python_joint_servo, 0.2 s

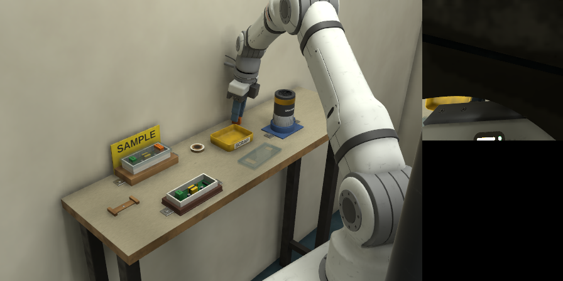R joints 22 50 74 9 50 -55, 703 -230 28, 15 8 -99, 45 -89 0, 26. Torso joints 429. Base. Camera -256 561 654, 70 -51 -50, -59 -81 -1
arm.servo_j([0.384, 0.874, 1.299, 0.165, 0.865, -0.957])
arm.gripper.move(0.026)
torso.move(0.429)
base.move(0.000, 0.000, 0.000)

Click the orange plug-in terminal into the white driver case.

arm.servo_j([0.384, 0.875, 1.296, 0.166, 0.867, -0.966])
arm.gripper.move(0.000)
